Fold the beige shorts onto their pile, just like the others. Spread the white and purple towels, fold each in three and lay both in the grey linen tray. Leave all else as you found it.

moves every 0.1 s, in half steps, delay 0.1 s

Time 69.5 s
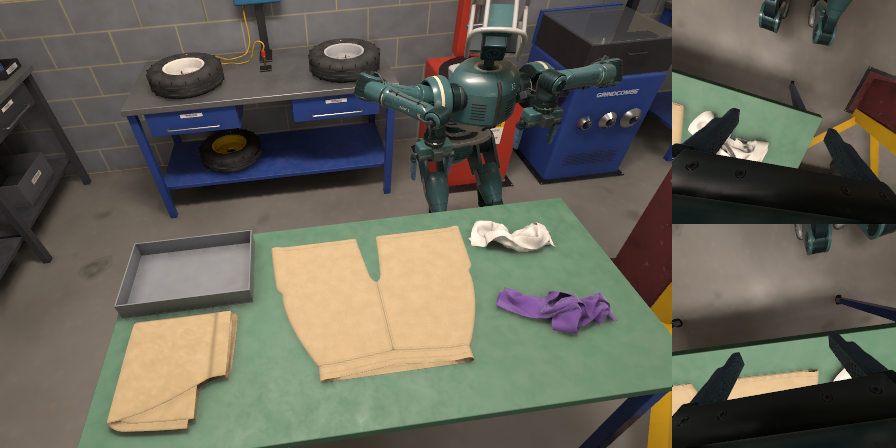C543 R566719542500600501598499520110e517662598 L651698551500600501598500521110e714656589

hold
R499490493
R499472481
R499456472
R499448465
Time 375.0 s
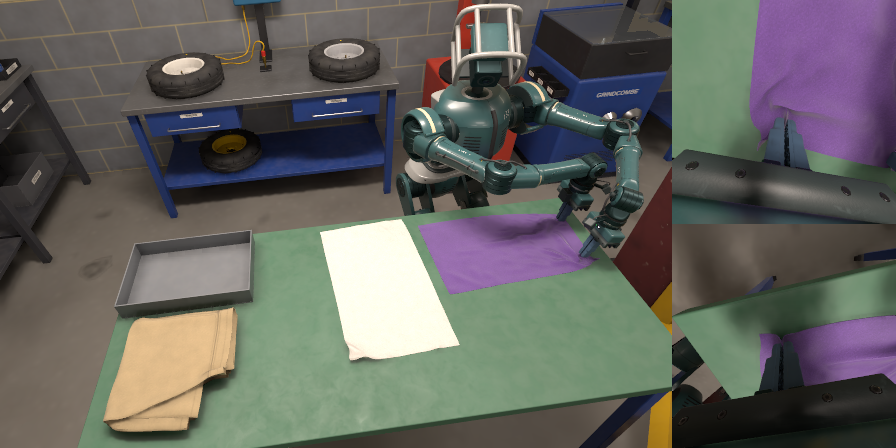C543 R674747512487599498513500401002e607691500 L676748472480598497487500599003e715687543

R496466500501502482500 L496468500503500479500
R494470499502502480500 L493472501504500477500
R491470500504500480500 L493472501505500475500
R491470500504500477500 L491472500504500472500
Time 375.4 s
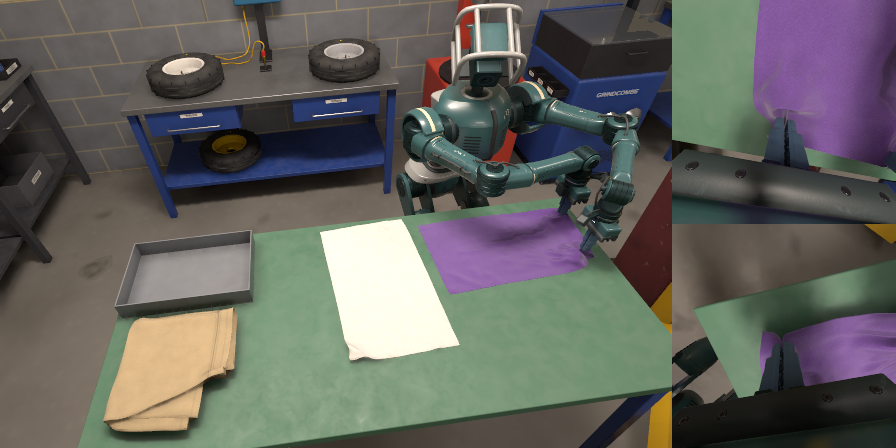C543 R673740512501600499513499401002e600688495 L675741472496600500487499599003e710680540

R491472500504500477500 L489474499504500472500
R489474499504500477500 L489476499503500474500
R489478499504500477500 L490478501503500474500
R488482500503500479500 L488480500503500474500
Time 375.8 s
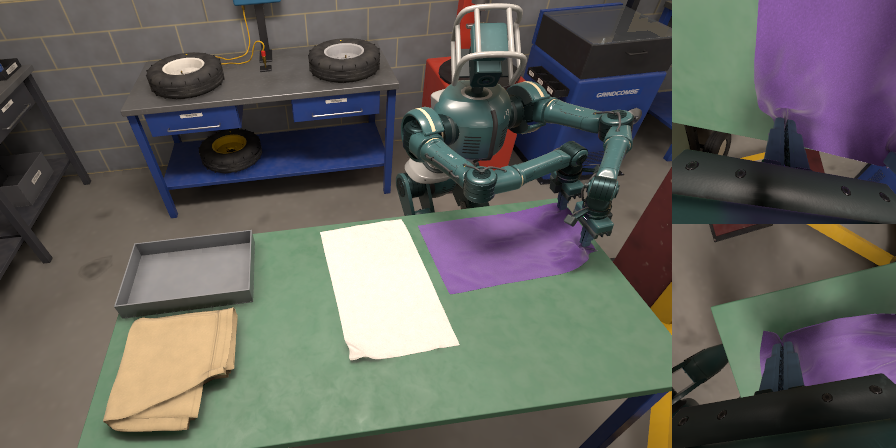C543 R670734512518598502513500401002e590688489 L673735472516599503487500599003e702674535

R487484499503500481500 L487484499504500477500
R487488499503500481500 L487488499503500481500
R489492499502500483500 L489492499502500483500
R491494500502500488500 L491494500502500485500
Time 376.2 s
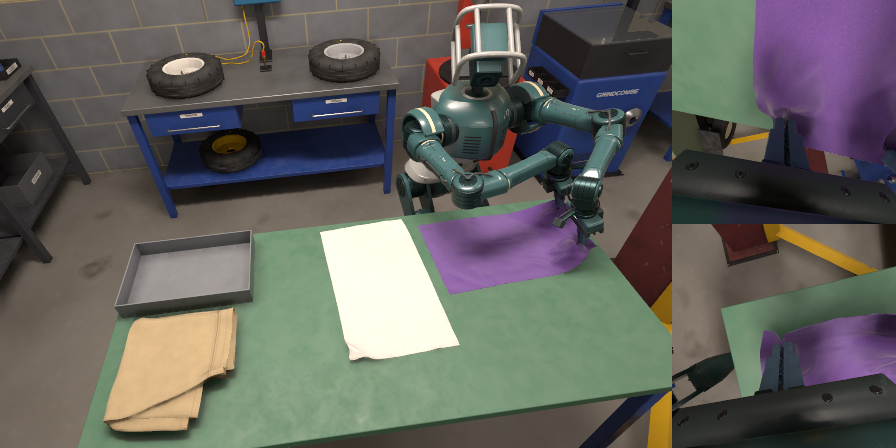C543 R668731512533594504513500401002e580690485 L670732472532594505487499599003e694671532

R495496502501500494500 L496496500500500491500
hold
hold
hold
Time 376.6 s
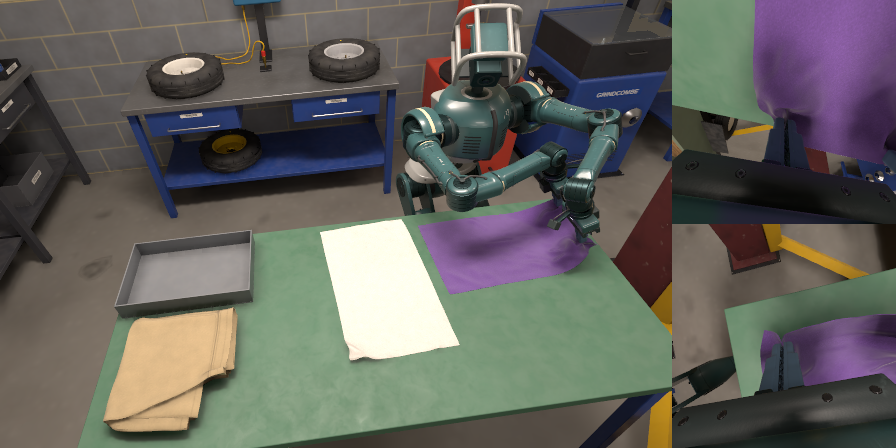C543 R667730512537593505513500401002e576691484 L670731472538592505487500599003e690670530

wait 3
B499497500
B498492500
R498500499 B497487500
B496482500
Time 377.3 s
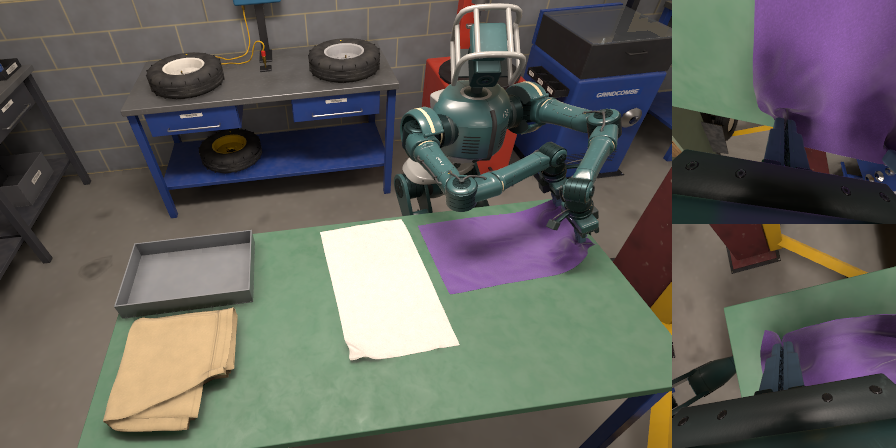C543 R665730512537593505513500401002e575691484 L668731471538593505487500599003e689670530

B494477500
B493473500
B492470500
B492467500
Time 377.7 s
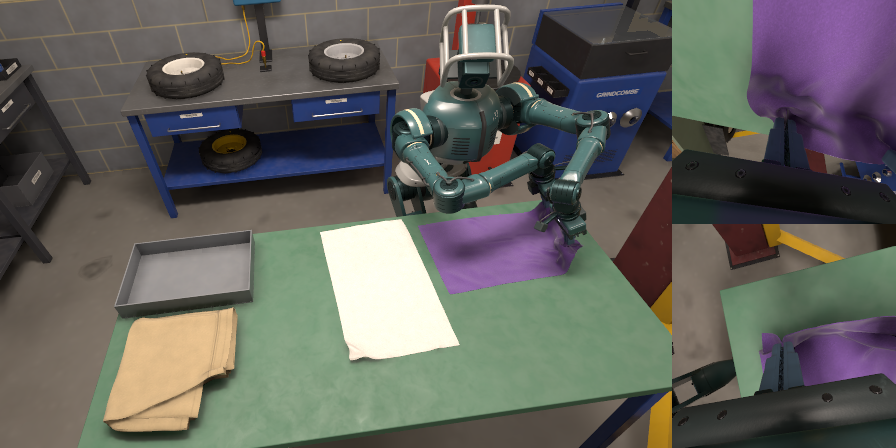C543 R655730511537593505513500401002e565691482 L658731470538592505487500599003e679670529

B491465500
B491464500
B491464500
B491465500
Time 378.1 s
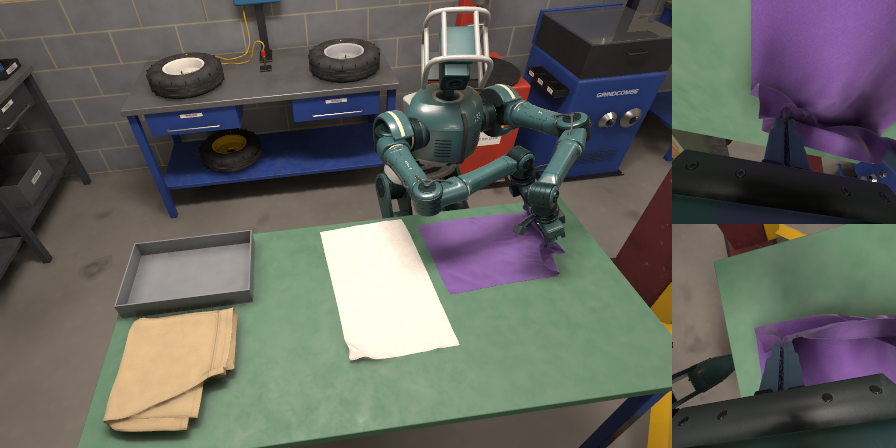C543 R640730509537593505513500401002e550691480 L643731468538592505487500599003e663670527

B492467500
B492469500
B493471500
B494475500
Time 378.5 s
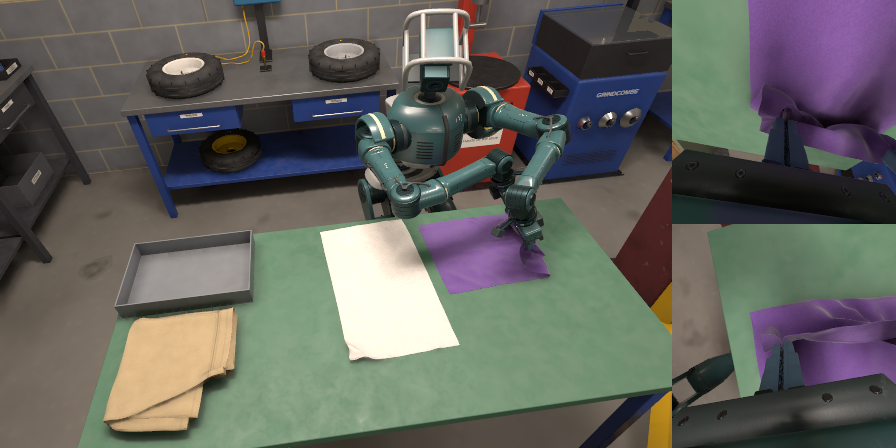C543 R626730507537593505513500401002e535691478 L629731466538592505487500599003e648670525

B495479500
B496484500
B497490500
B498495500
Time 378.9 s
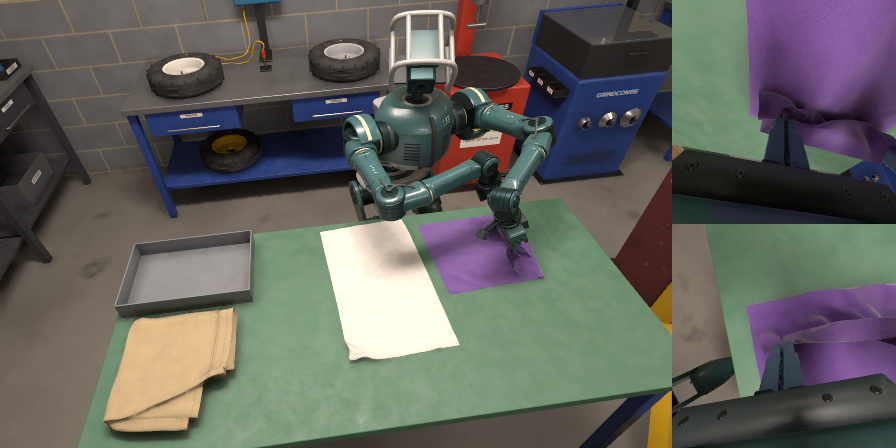C543 R615730505537593505513500401002e525691477 L618731465538592505487500599003e638670524

hold
hold
hold
hold
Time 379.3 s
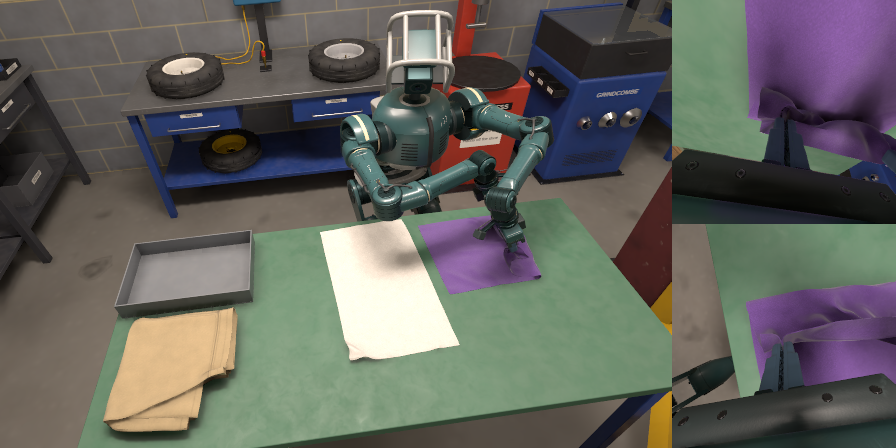C543 R614730505537593505513500401002e523691477 L616731465538592505487500599003e637670524

hold
R502496501499500497500 L502496501499500497500
R504494500501500494500 L504490500500500496500
R504492500501500494500 L506488501501500494500
R504492500501500494500 L506488501502500492500
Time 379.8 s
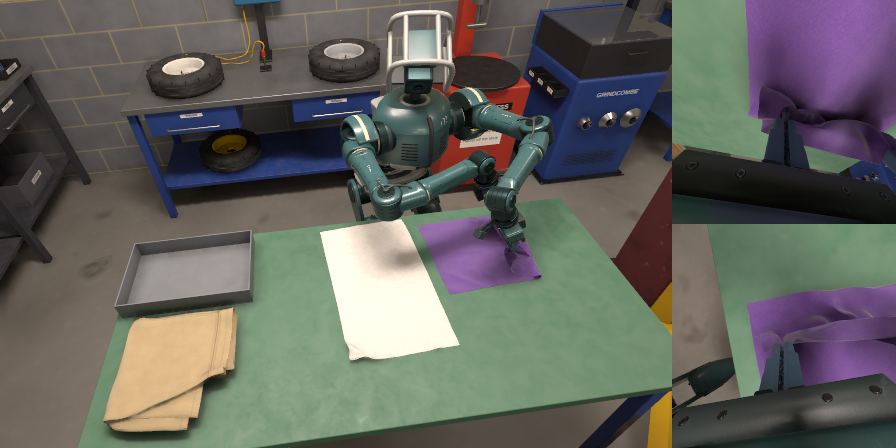C543 R614730505539592505513500401002e523691477 L617730465539592505487500599003e637669524

R508490502502500492500 L508488502500500491500
R508490502500500491500 L511486501500500491500
R509492500500500491500 L511486501502500492500
R509490500500500491500 L511484501502500492500
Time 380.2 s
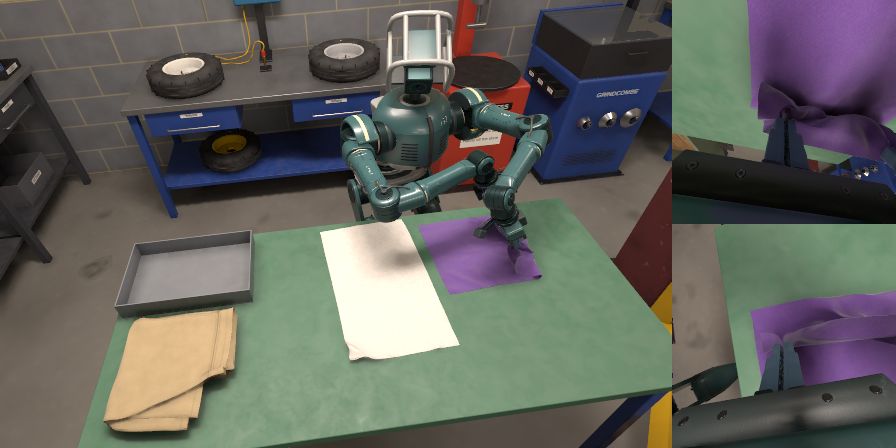C543 R616728506544590506513500401002e522692477 L619727465545589506487500599003e636668524

R509490500501500489500 L512484502500500491500
R511488501501500489500 L512484502501500489500
R512488502503500490500 L515486502501500489500
R513490501501500489500 L515484502501500489500
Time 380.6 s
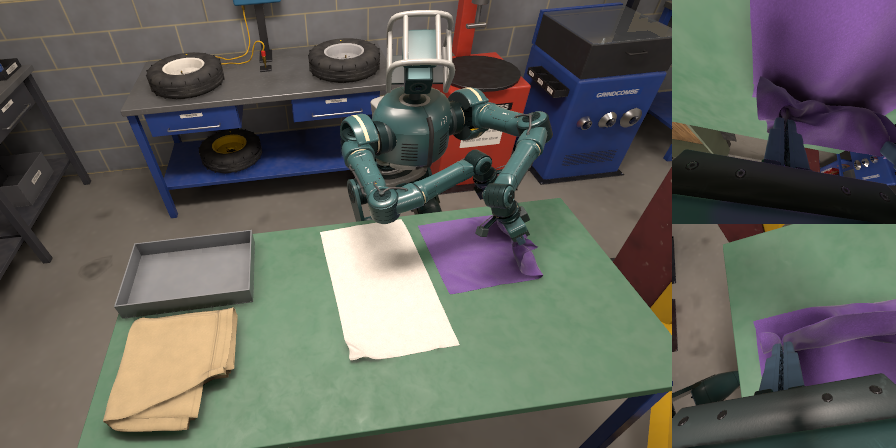C543 R618726506551586506513500401002e521693476 L621724466551586507487500599003e634666524

R513490501501500489500 L517484502501500489500
R514488503501500489500 L517484502501500489500e491482504
R517488502502500488500 L519484503501500487500e490478506
R517488502502500488500 L519482503501500487500e491480504
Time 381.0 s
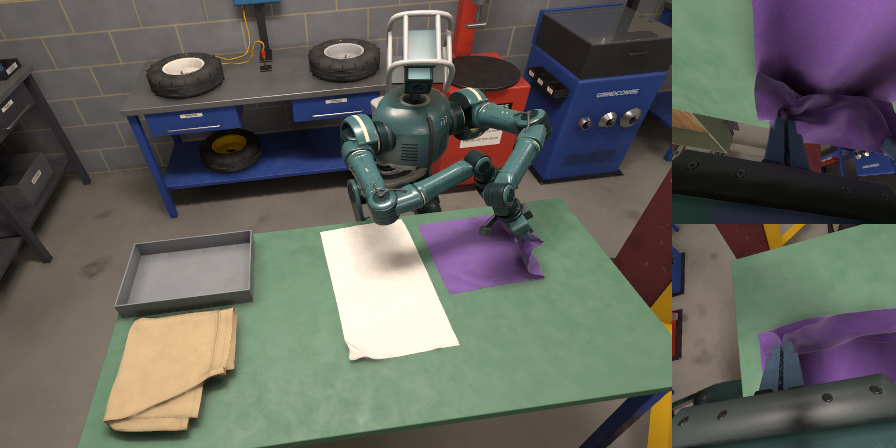C543 R621723506557582508513500401002e520694476 L625720466558581508487499599003e633663524

R516488500501500487500 L521484503501500489500e495486504
R517490502501500487500 L521484503501500489500
R520490502502500488500 L523484504502500488500
R520488502502500488500 L523482504502500488500
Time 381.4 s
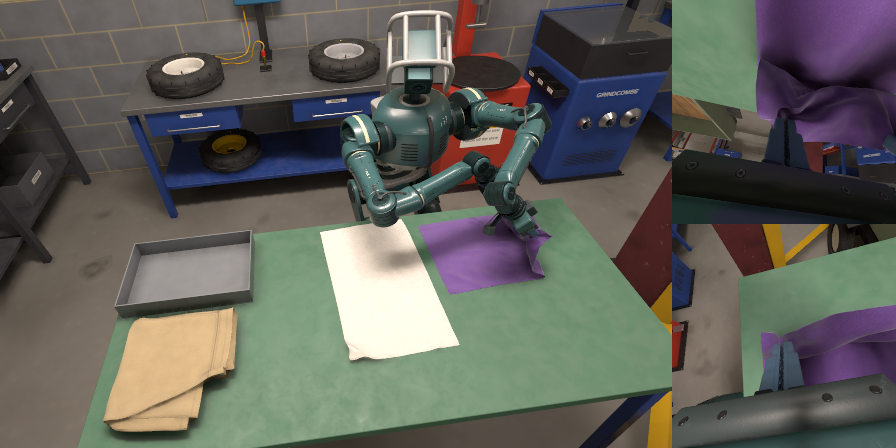C543 R625721507565576508513500401002e520697477 L630717467565576508487500599003e632660525

R521488503501500487500 L528482504501500489500
R523488504502500485500 L529482505501500489500
R526488503503502486500 L531484506502500488500
R526488503503502486500 L534486505502500488500
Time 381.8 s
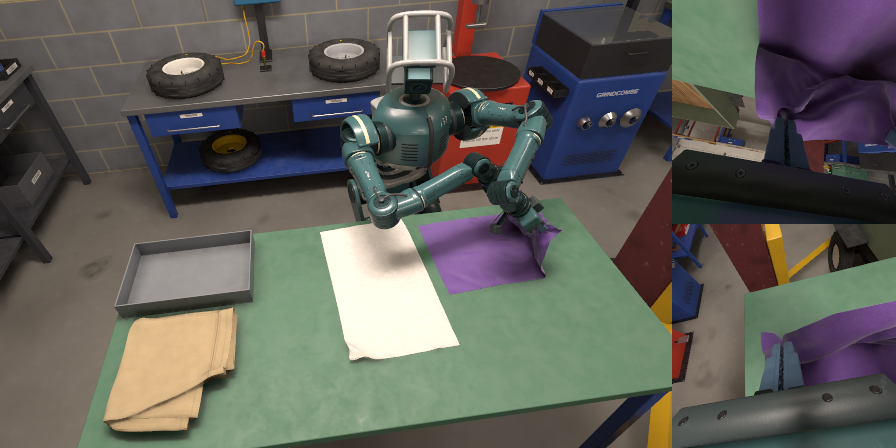C543 R630718507572569509513500401002e521699477 L635713468571570509487500599003e633658526

R528490504501500487500 L534488505500500488500
R528492504501500487500 L532490504500500488500
R528496504501500489500 L533496502500500491500
R528502504500500491500 L535506503501500494500
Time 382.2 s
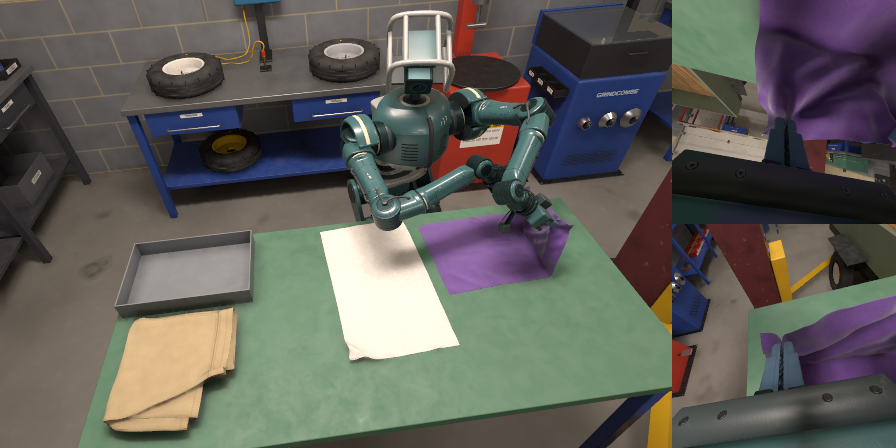C543 R636716508579561510513500401002e523702478 L643710469577563510487500599003e634657528

R529508505501500494500 L537516504501500494500
R530512503501500494500 L537526504
R528514504501500494500 L533532502502500496500e510504503
R523516504501500494500 L530534503500500496500e500498500
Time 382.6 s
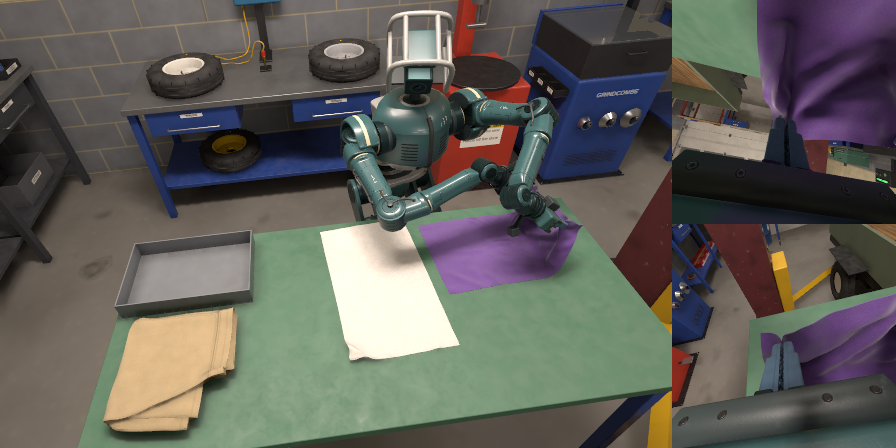C543 R641717509582557511513500401002e527704480 L649713470580560510487500599003e638658529

R514518503500500496500 L517530502e496500498
R504518500500500496500 L506526501501500498500e498510495
R494516499 L494524499501500498500
R481516497499500497500 L481522497
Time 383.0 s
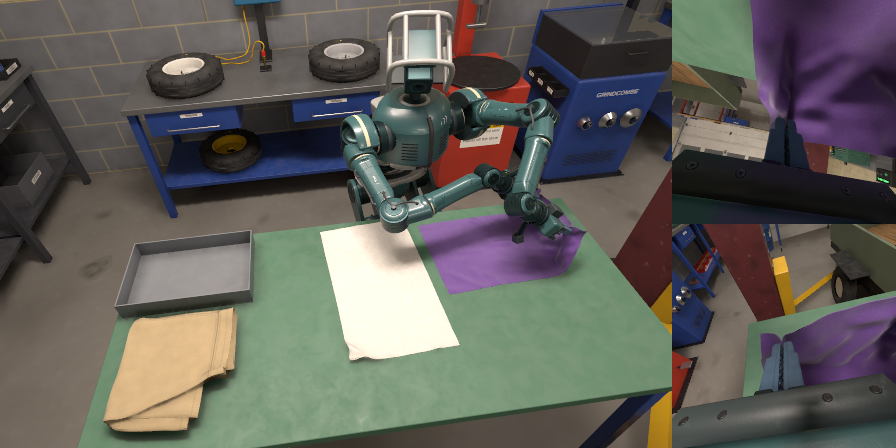C543 R645721510584553511513500401002e529708481 L655720470581557511487500599003e638659528

R470514497499500497500 L469518494
R463516496502500496500 L463518493501500498500e481522485
R462516495 L463518493e479524484
R462518495501500498500 L463518493
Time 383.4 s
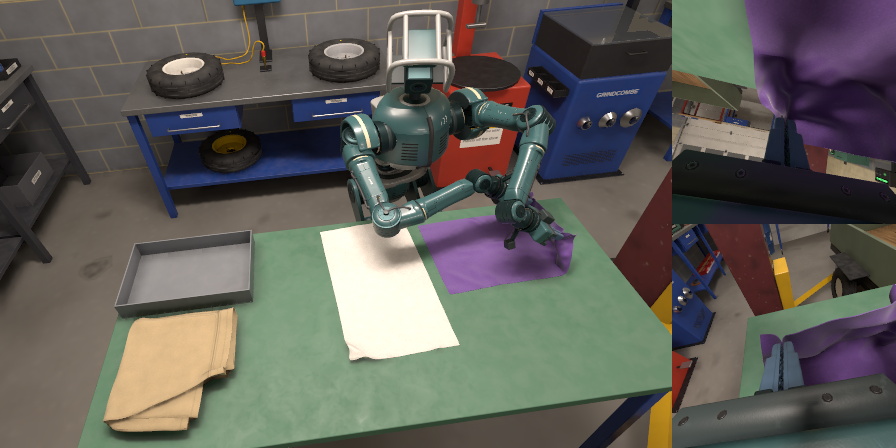C543 R640724509585551511513500401002e522712480 L649724469582557511487500599003e635663525

R464516494 L464516494
R469516494 L468516496
R472518496 L472518496
R472516496e470504497 L472518496
